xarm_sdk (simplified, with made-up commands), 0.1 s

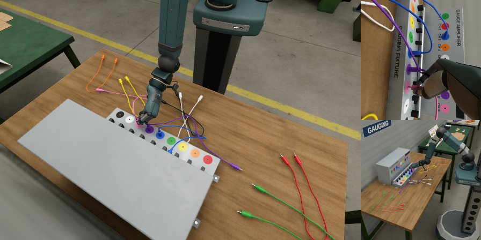R 646 -139 899, 40 -57 -72, 88 46 13, 1, tips 15 34 125, 16 55 126, 7 44 66. Camera 929 135 1447, -51 -20 -83, -35 94 -1
arm.set_servo_cartesian([645.6, -138.9, 899.3, 170.0, 43.3, 110.9])
arm.set_gripper_position(6)
arm.move_thumb(14.5, 34.0, 124.8)
arm.move_index(16.1, 55.2, 125.8)
arm.move_middle(6.5, 44.3, 65.6)

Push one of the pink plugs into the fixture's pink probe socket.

arm.set_servo_cartesian([645.3, -139.1, 898.2, 170.1, 43.3, 111.2])
arm.set_gripper_position(0)
arm.move_thumb(15.5, 48.0, 120.8)
arm.move_index(18.1, 42.2, 120.8)
arm.move_middle(6.7, 44.3, 64.3)
